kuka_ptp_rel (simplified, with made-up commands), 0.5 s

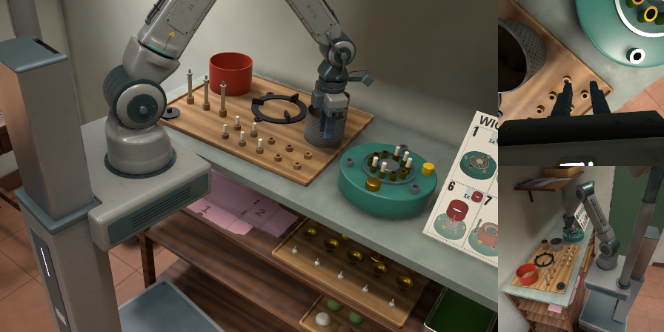R joints 19 30 -11 111 8 39 -2, 481 -218 119, 1 -1 -100, -54 -84 0, 26. Torso joints 585. Base. Camera -450 -823 786, 59 55 -59, 71 -71 4

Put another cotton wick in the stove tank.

PTP_REL {A1 -11.52, A2 -7.72, A3 1.28, A4 19.10, A5 -0.96, A6 -11.73, A7 9.44}
